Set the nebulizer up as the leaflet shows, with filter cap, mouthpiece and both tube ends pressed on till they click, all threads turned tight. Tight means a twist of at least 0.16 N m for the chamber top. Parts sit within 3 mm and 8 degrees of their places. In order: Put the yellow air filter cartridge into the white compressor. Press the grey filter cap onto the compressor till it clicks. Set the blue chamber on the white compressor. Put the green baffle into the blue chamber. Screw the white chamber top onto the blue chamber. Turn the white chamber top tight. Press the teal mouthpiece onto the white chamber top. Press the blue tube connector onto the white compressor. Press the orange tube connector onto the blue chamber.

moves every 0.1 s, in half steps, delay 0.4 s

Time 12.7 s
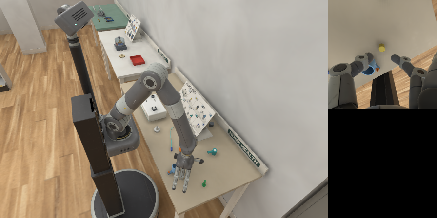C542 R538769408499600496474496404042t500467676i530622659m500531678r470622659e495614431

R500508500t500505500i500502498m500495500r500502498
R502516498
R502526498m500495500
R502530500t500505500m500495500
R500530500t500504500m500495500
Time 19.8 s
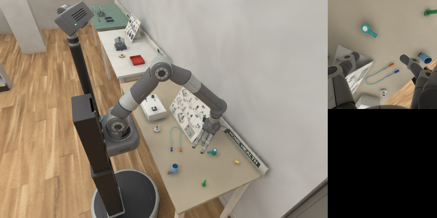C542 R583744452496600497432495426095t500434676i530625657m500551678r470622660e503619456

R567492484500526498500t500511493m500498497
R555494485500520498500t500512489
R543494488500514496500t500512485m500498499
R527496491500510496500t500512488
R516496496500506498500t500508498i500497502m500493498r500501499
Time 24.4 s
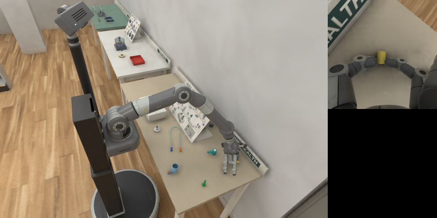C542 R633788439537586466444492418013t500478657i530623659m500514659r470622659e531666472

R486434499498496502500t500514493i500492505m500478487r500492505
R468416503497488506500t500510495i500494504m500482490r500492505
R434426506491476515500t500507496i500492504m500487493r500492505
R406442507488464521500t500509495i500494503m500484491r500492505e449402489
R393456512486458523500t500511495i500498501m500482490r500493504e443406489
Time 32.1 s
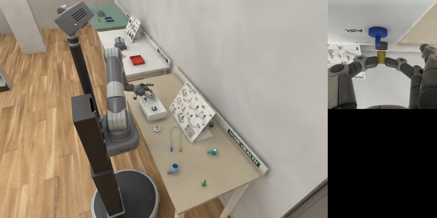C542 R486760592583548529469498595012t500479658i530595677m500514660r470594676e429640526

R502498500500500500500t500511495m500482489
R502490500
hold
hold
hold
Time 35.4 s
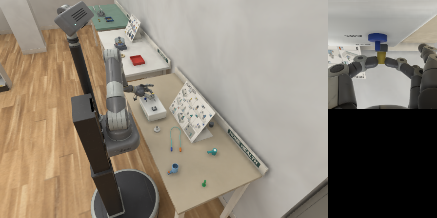C542 R486761592584546529469498595012t500479658i530591677m500514660r470592678e427642527

R500500498
R498498502t500512494i500499501m500480487r500498500
Rt500508496i500496502m500485491r500496502
Rt500507497i500498501m500488493r500498501
R500500500
R500502500i500502499r500502499
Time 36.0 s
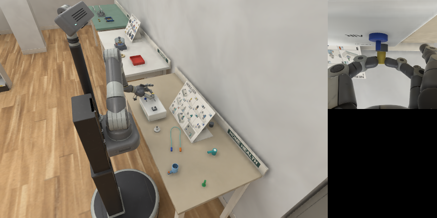C542 R486761592584546529468498595012t500479658i530594676m500514660r470594677e427641526

R500504500
Ri500502499m500487493r500502499
R500504498t500509496i500502499m500485491r500502499
R502502500t500511495m500482489
R504500500t500512494m500480487
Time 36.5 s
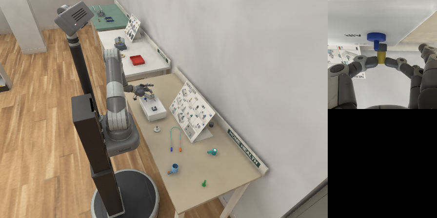C542 R485761592584546529469498595012t500479658i530592677m500514660r470592677e427642527

Rt500514493m500477485
R504498498t500515492m500476484
R504496496m500475483
R502500496t500513493i500499501m500478486r500499500
Rt500510495i500497502m500482489r500497501
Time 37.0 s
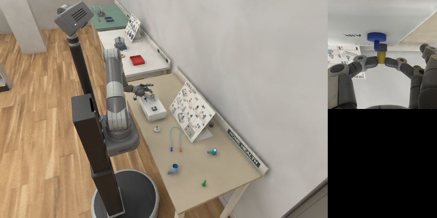C542 R486761592584546529468498595012t500479658i530594676m500514660r470594676e427641527

R500504500t500507497i500496502m500488493r500496502
Ri500498501r500499501
R500504500t500508496i500501499m500486492r500501500
R498504502t500509495m500483490r500502499
R498500500t500511494i500503499m500481488r500502499
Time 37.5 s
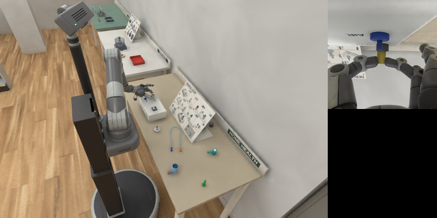C542 R486761591584546529469498595012t500479658i530593677m500514660r470593677e427641526

R496500498t500513493m500478486
Rt500514493m500477485
R496498500
Rt500510495i500497501m500482489r500498501
Rt500507497m500488493r500497501
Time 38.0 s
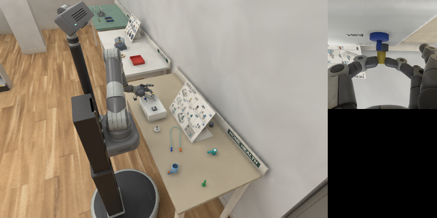C542 R486761592584546529469498595012t500479658i530594677m500514660r470593677e427641526

R500502500r500499500
Ri500501500r500501500
R500502500r500502499
R500504500
Ri500501499m500487492r500501499
R500502500t500508496m500486492
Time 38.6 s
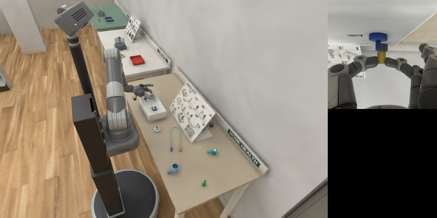C542 R485761592584546529469498595012t500479658i530592677m500514660r470591677e427641526

R500502498
R500504498
R500504500m500485491
Rt500509496m500484491
R500502500t500509495m500484490
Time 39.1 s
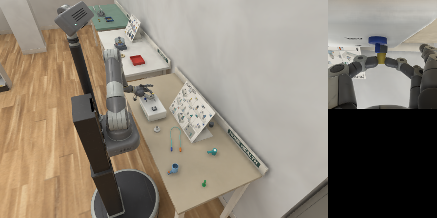C542 R485762592584546529469498595012t500479658i530594677m500514660r470594676e427642527

hold
R500504500
hold
R500504498
hold
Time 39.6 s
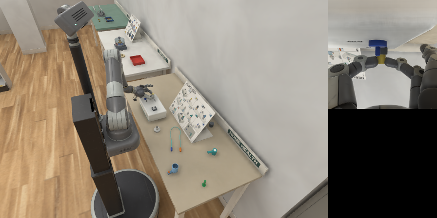C542 R485763592584546529469498595012t500479658i530594676m500514660r470594676e427643527

R500504500
hold
R500504500m500483490
Rt500511494m500481488
R500506500t500513493m500479486
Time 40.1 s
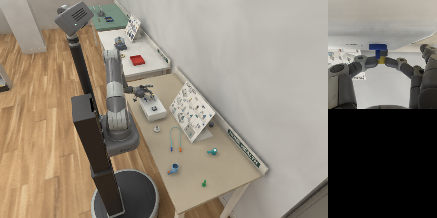C542 R485764592584546529469498595012t500479658i530594676m500514660r470594676e427643528

R500506500498500500500t500515492m500476484
R500504500m500475483
R500504500498500500500
R500502500496500500500
R500502498496500500500
R500500500502500500500
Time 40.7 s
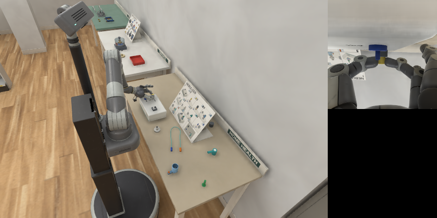C542 R485764592584546528469499595012t500479657i530594676m500514660r470594676e427644528

hold
hold
hold
hold
R500502500t500509496m500485492
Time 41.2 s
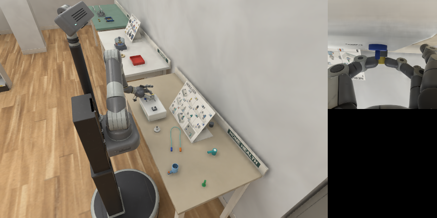C542 R485764592584546528469500595012t500479658i530594676m500514660r470594676e427644528

Rt500501500m500498500
Rt500499500m500501500
Rt500497500m500503500
Rt500496500m500503499
Rt500492501i500507497m500508499r500507497
Rt500489502i500518490m500510499r500518490
Rt500489502i500520489m500508500r500520489
R502502498t500492500i500519488r500516490
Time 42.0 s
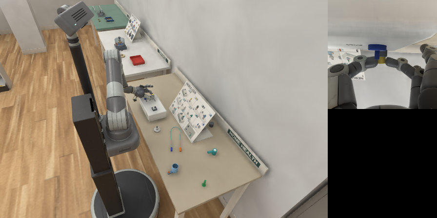C542 R485764592584546528469500595015t500478658i530594676m500517661r470594676e427644528

Rt500500499i500514490r500513491
Rt500504499i500509492r500511492
R500500500i500506495
Ri500503497
Ri500505496r500502498
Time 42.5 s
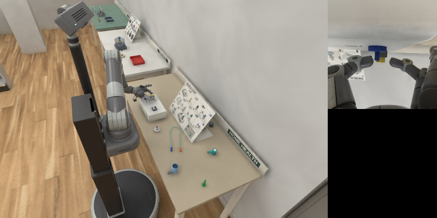C542 R485764592584546528469499595036t500467659i530614666m500526660r470613666e427644528

Rt500498503m500503503
Rt500485514m500516513
Rt500461521i500501499m500539520
Rt500446517m500549516
Rt500452507m500543507
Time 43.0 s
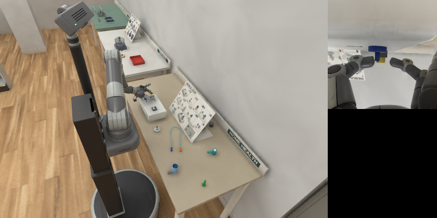C542 R485764592584546528469499595032t500471658i530622659m500526660r470624658e427644528

Rt500469499m500525500
Rt500485496m500516497
Rm500508498
hold
R500492498t500507499m500492499
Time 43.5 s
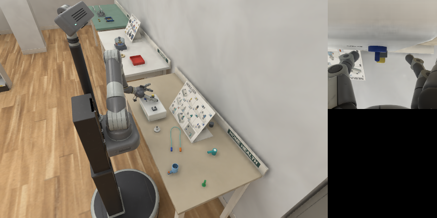C542 R485764592584546528469499595129t500423680i530625657m500575681r470625657e427644528

R500480498t500511500m500488500
R505460493500500502500t500511500m500489500
R517436484500502504500t500510500m500489500
R537428464499502512500t500508500m500489500
R563436442498502520500t500507500m500489500
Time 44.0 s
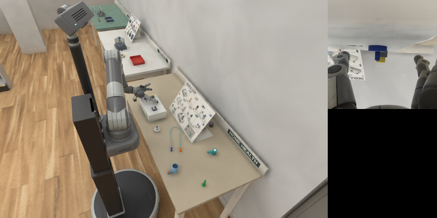C542 R485764592584546528469499595152t500410676i530625657m500588678r470625657e427643528

R582442430493502527500t500506499m500489500
R588442431487498531500t500506499m500489500
R581444442485494530500t500507499m500489500
R574448453485494528500t500508500m500489500
R566452459484496526500t500509500m500488500
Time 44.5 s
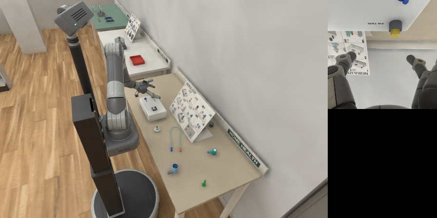C542 R493748584580553527469497595121t500425677i530625657m500569678r470625657e435626515

R563456466484496524500t500509500m500488500
R559460468486496521500t500509500m500488500
R557462470486496521500t500509500m500489500
R559462470486496521500t500509500m500495500
R563462468486496521500t500509500m500496500
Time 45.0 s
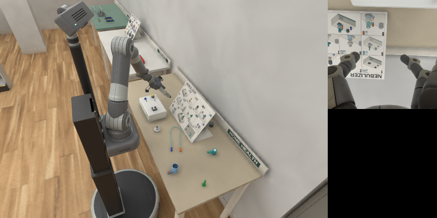C542 R514734568562576521465502594096t500434676i530625657m500553678r470625657e453608490

R567462465486496521500t500510500
R577460462484498524500t500511500
R590458457484500526500t500502500i500499501m500495499
R602460452487502527500t500509498i500496504m500483496r500496504
R608466449489504527500t500505500i500499500m500500499r500501500
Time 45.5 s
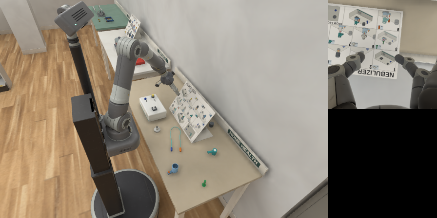C542 R530723559545589513460507591071t500446676i530625657m500541678r470625657e462605478

R608476449492506525500t500510498i500498501m500491498r500497503
R604486452496506522500t500502501i500503498m500509502r500501499
R596492453498506520500i500503497r500501499
R584500456502506516500i500503497
R577508460503506512500t500499500i500504496
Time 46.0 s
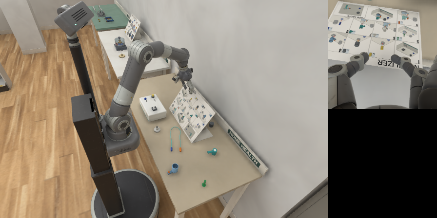C542 R555712546522597501457509590049t500457675i530623659m500529676r470623658e478609477

R575512461505504510500i500503497
R574520459507502509500i500503497
R576530453507502509500i500503497
R572540451509498509500i500503497
R565550450511494507500i500503497
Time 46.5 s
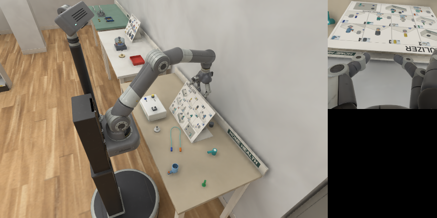C542 R580711534504600500461502592056t500459676i530619662m500538678r470623659e498621477

R558556450511492505500i500503497
R548556455510492503500
R539556462508492501500i500505496
R531556465508490501500i500506495
R527558467508488501500
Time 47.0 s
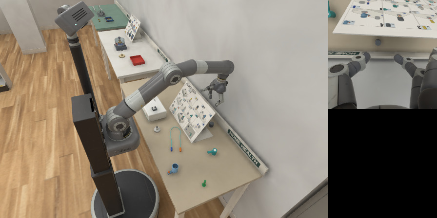C542 R600720521495600508460491591056t500459676i530617664m500538678r470623659e516637472

R525560469508488501500i500505496
R521562472506488499500i500505496
R520562476506490499500
R516562482506490499500i500505496
R513560487506490497500
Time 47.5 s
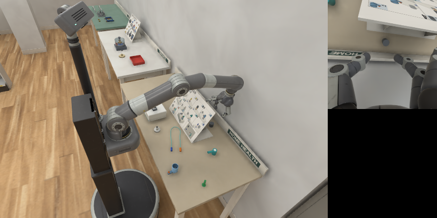C542 R610736510490598515452482586056t500459676i530618663m500538678r470623659e526650466

R510556495504492498500
R505554506502494498500
R500552518502496496500i500502498
R495544529499496494500
R487534535495494492500
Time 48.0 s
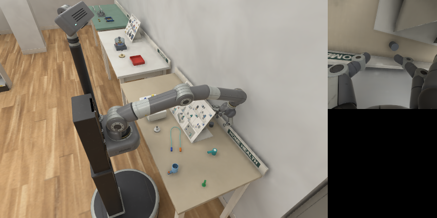C542 R615754504488597520443477579056t500459676i530623658m500538678r470623659e532662461

R484528540493490493500i500503497
R480522542491488493500
R478518542491486493500
R476514542491486495500
R476510541491488495500
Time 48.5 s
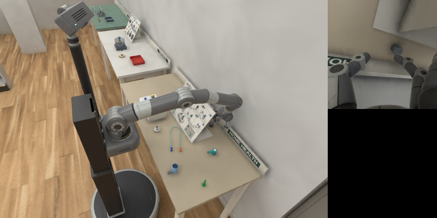C542 R614767510490598519438479576056t500459676i530623659m500538678r470623659e533667464

R481506534494492497500
R488502523498496498500
R495500511
R498500504
hold
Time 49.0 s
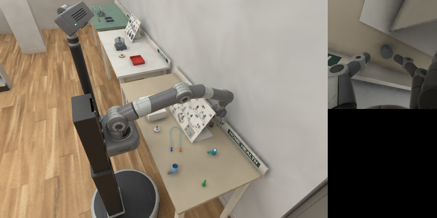C542 R608772521494599510428489569056t500459676i530623659m500538678r470623659e531666474

hold
hold
R500506500t500505500i500502498m500495500
R500516500
R500524500m500495500
R500528500t500505500m500495500
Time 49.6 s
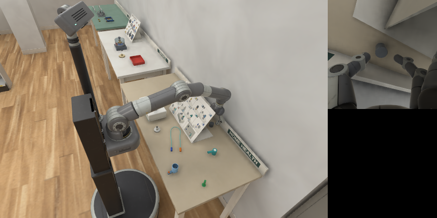C542 R607772525495599509427490567056t500459676i530623659m500538678r470623659e530666476

R500528500t500505500m500495500
R500528500t500505500m500495500
R500520500t500505500m500495500
R500512500t500505500m500495500
R500506500t500505500m500495500
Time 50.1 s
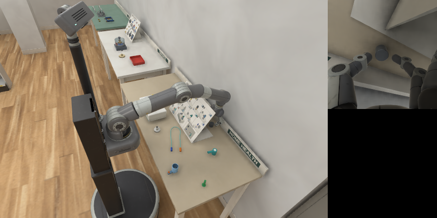C542 R607776525495599509427490567047t500463676i530622660m500533678r470623659e531669476

Rt500505500m500495500
Rt500504499m500493498
Rt500514495i500499500m500478491r500498501
Rt500523491i500496503m500464483r500495504
Rt500525489i500493506m500462481r500491507
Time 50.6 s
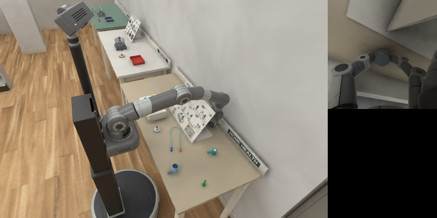C542 R607782525495599509427490567033t500470676i530621660m500526678r470623659e531672476

R500498500t500526490i500494505m500462482r500493505
R502488496i500495503r500495503
R505476487i500496503r500498501
R510466475502500502500i500497502r500501499
R513460467504502504500
